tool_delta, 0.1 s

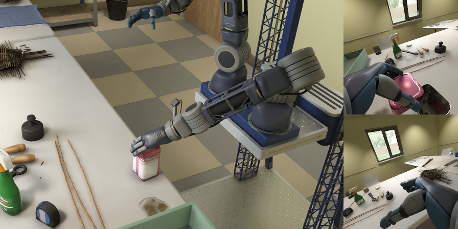R -77 657 1621, -26 42 -87, -96 -2 28, 81, tips 13 -10 103, 18 89 104, 3 90 105, -11 90 102. L -33 853 1108, -33 82 48, 85 3 53, 72, tips 13 7 104, 18 -74 106, 3 -81 105, -11 -81 102. Camera 1022, 4 55 83, 100 -6 0

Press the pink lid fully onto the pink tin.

R500500500500500500500 L529520519498494492484t499474503i499511499m501511500r500505501
